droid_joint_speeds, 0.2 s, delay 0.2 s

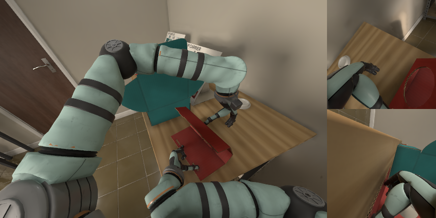R joints 82 -1 -84 108 59 -148 90, 392 132 804, 70 -42 -58, 53 85 2, 56, tips 4 -6 103, 9 88 104, 6 37 61. L joints 125 49 -102 93 133 -78 44, 524 70 898, -36 33 -87, -64 59 49, 81, tips 12 19 99, 18 -97 100, 4 -98 101. Torso joints 135. Base. Head 34 29. Camera 213 51 1248, 57 49 -66, 54 -83 -15

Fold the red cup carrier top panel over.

[0.00, 0.00, 0.00, 0.00, 0.00, 0.00, 0.00, 0.30, 0.000, 0.000, 0.000, 0.000, 0.000, 0.000, 0.000, 0.000, 0.000, -0.07, 0.22, 0.00, 0.49, -0.25, 0.16, 0.02, 0.00, 0.000, 0.000, 0.000, 0.000, 0.000, 0.000, 0.000, 0.000, 0.000, 0.000, 0.000, 0.000, 0.00, 0.00, 0.00]
